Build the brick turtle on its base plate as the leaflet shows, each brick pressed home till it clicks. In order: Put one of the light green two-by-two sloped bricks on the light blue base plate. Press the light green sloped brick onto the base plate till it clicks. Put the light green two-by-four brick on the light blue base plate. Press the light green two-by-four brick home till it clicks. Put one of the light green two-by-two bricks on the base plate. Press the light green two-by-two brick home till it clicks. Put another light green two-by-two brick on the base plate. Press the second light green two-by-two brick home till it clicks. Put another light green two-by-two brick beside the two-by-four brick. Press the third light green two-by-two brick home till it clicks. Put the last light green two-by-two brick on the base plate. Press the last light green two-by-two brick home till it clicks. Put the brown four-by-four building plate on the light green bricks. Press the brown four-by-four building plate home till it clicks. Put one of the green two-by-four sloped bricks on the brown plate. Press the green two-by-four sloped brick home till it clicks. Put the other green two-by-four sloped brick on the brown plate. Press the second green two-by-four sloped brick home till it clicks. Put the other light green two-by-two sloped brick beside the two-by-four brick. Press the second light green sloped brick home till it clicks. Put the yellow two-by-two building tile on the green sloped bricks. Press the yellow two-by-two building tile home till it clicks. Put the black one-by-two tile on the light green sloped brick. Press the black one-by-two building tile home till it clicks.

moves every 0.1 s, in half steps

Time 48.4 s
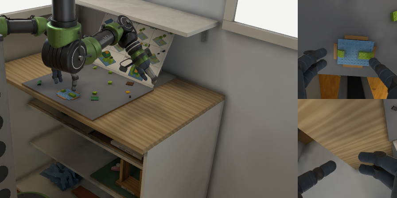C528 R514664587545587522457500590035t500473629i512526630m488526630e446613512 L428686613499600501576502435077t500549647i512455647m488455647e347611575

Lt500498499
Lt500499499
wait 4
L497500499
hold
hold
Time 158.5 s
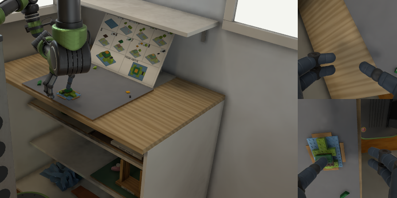C528 R424688600495599509436503423073t500455644i512545647m488545647e451612506 L395664661512586549530544415037t500528630i512473631m488473630e356611568

R500528496
R500520496t500497503
R500510496
R498500497t500497503
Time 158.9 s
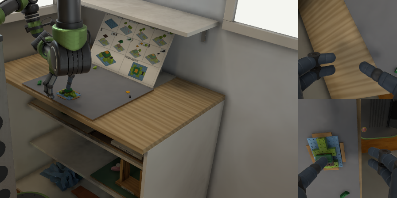C528 R424687600495599509437504423073t500455645i512545647m488545647e451612506 L395664661512586549530543415037t500528630i512473631m488473630e356611568

R499490498t500497502
R501482502
R505474504
R509468511
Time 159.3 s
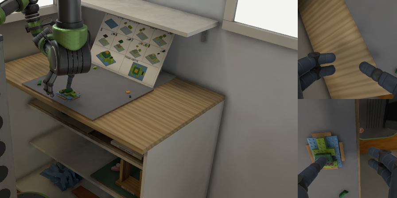C528 R424686600493600505437500422075t500453647i512545647m488545647e451612506 L395664661512587548530543415037t500528630i512473631m488473630e356611568

R513468513t500500499
R510476513t500501499
Rt500502499
Rt500501499
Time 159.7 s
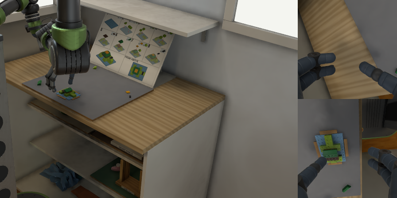C528 R426682602492600504437498422075t500453646i512545647m488545647e450612507 L395664661512587548530543415037t500528630i512473631m488473630e356611568

hold
hold
hold
R494512490
R489524486
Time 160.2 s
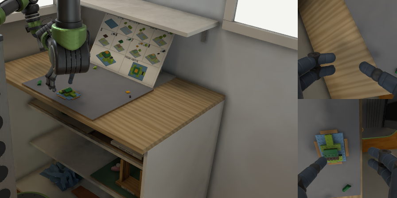C528 R425682602492600504437498422074t500454646i512545647m488545647e450612507 L395664661512587548530543415037t500528630i512473631m488473630e356611568

R489528486
R492526491
R497522495
R498522497
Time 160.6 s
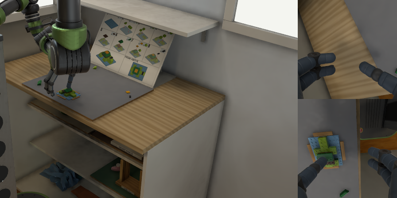C528 R424686601492600504437498422074t500454646i512545647m488545647e451612507 L395664661512587548530543415037t500528630i512473631m488473630e356611568

R499524498
R499526498
R498532497500500500500
R498536497
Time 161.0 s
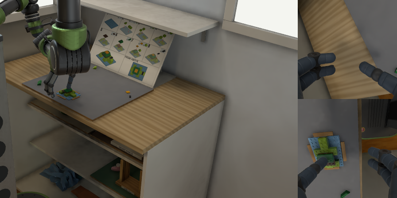C528 R424687601494600507437502423073t500455644i512545647m488545647e451612507 L395664661512586549530544415037t500528630i512473631m488473630e356611568

R498536497
hold
Rt500498502
R500530496t500498503
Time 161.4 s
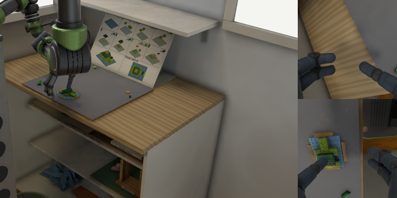C528 R424688601495599510436505423073t500455644i512545647m488545647e451612507 L395664661512586549530544415037t500528630i512473631m488473630e356611568

R500520496
R500510496t500497503
R501500497
R502492499
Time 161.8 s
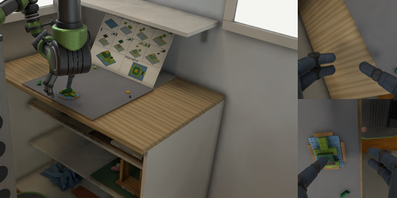C528 R424687601495599508437503423074t500454646i512545647m488545647e451612506 L395664661512587549530543415037t500528630i512473631m488473630e356611568

R503484501
R505476504t500498501
R509468511495500503500
R511466514t500501499
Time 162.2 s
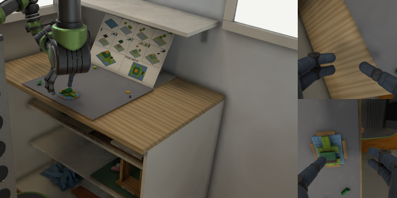C528 R425684602493600505437499422076t500452647i512545647m488545647e451612507 L395664662512587548530543415037t500528630i512473631m488473630e356611568

R509476511t500502498
R506486506
hold
hold
hold
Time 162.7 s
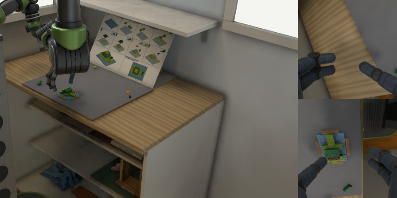C528 R426681603492600504437498423074t500454645i512545647m488545647e450612507 L395664661512587548530543415037t500528630i512473631m488473630e356611568

R502504492510500513500
R505510485520500525500
R508516479529500536500
R508518479534500540500
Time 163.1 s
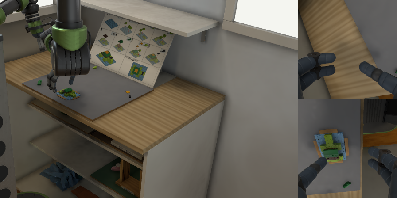C528 R426682602485599509437498422074t500454645i512545647m488545647e452612501 L395664662512587548530543415037t500528630i512473631m488473630e356611568

R507518477537500541500
R507518477535500542500
R507520477535500542500
R505522478534500540500
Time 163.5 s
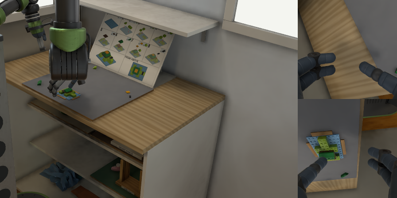C528 R427685599462588528438498422074t500454645i512545647m488545647e452609489 L395664661512587548530543415037t500528630i512473631m488473630e356611568

R503518486525502529500
R499516494
R495514503
R491516505504500502500
